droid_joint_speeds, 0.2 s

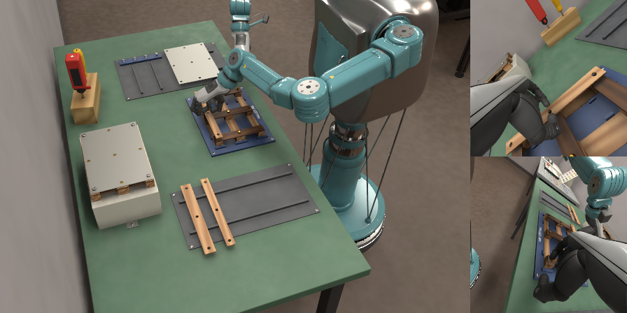R joints 86 63 -92 131 78 -47 5, 376 -142 64, -6 3 -100, 43 90 0, 21, tips 17 22 106, 17 72 108, 6 44 74. L joints 85 15 -92 91 41 -75 83, 557 4 37, 0 -5 -100, -100 1 0, 9, tips 18 -29 107, 18 -62 108, 6 -45 62. Torso joints 291. Base. Camera 864 1145 1016, -24 -67 -70, -94 33 0

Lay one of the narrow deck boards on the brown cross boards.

[0.00, 0.00, 0.00, 0.00, 0.00, 0.00, 0.00, 0.78, 0.000, 0.000, 0.000, 0.000, 0.000, 0.000, 0.000, 0.000, 0.000, -0.03, -0.06, -0.02, -0.10, 0.00, 0.00, -0.04, 1.00, 0.000, 0.000, 0.000, 0.000, 0.000, 0.000, 0.000, 0.000, 0.000, 0.000, 0.000, 0.000, 0.00]
